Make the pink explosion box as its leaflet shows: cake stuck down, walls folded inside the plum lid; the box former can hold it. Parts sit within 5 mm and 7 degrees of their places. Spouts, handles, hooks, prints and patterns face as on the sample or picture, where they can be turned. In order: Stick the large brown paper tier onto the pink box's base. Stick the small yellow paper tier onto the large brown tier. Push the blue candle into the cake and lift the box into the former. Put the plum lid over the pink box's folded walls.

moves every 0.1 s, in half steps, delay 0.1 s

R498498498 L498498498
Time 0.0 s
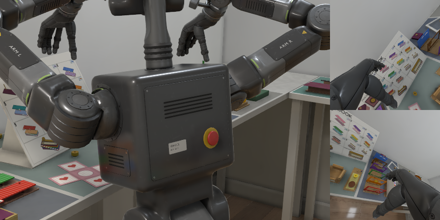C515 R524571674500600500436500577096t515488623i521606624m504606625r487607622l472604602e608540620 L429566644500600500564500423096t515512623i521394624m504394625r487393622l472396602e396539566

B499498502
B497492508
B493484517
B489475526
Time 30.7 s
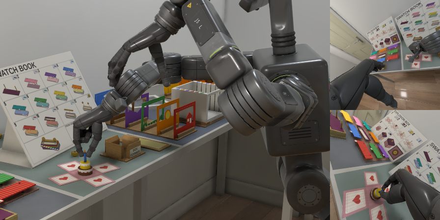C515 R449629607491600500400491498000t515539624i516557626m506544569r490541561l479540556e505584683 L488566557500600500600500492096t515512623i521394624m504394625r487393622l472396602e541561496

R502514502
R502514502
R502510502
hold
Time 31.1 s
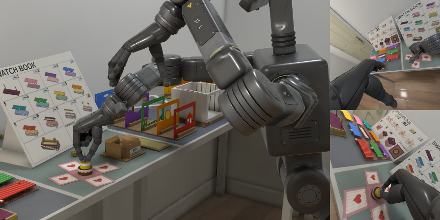C515 R449631607491600500400491498000t515539624i516557626m506544569r490541561l479540556e505585683 L488566557500600500600500492096t515512623i521394624m504394625r487393622l472396602e541561496

R502504502
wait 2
R502484502t502506499i501493498m500500498r500501498l500500499e498486498
R503462504i501492497m500500497l500501498e498474500
R508430513500496500500t501507498r500501498e498460512
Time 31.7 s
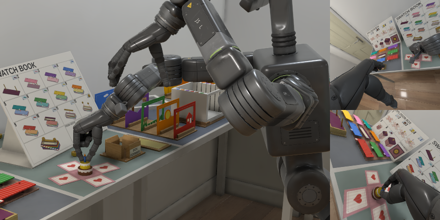C515 R449630607491600500400491498000t516539624i517556626m506544568r490541560l479540555e505583684 L488566557500600500600500492096t515512623i521394624m504394625r487393622l472396602e541561496

R515412524500492498500m500501498r500501498l500501498e502454529
R528414548501488496500
R538428565501486496500m500500499
R546452583501486496500
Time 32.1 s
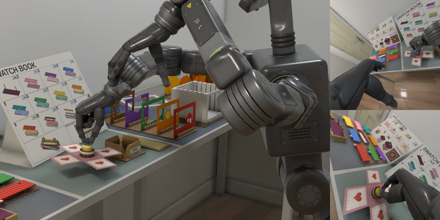C515 R453615613493600500401493493000t516538625i516556625m507545566r490542558l478541553e506575693 L488566557500600500600500492096t515512623i521394624m504394625r487393622l472396602e541561496

R549470589501486494500
R552488594501486494500e533498599
R554500594501486494500e541504602
R554512592501486494500e547510599
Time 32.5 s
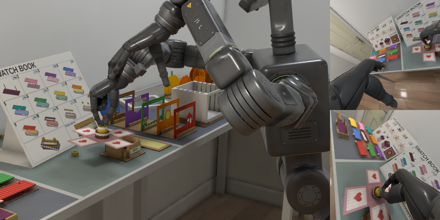C515 R462610630495600500402495483000t516538625i516556625m507544565r490543558l478541553e512575713 L488566557500600500600500492096t515512623i521394624m504394625r487393622l472396602e541561496

R549520585501486494500
R537526569501486494500
R526528548501486494500
R515518524501490496500
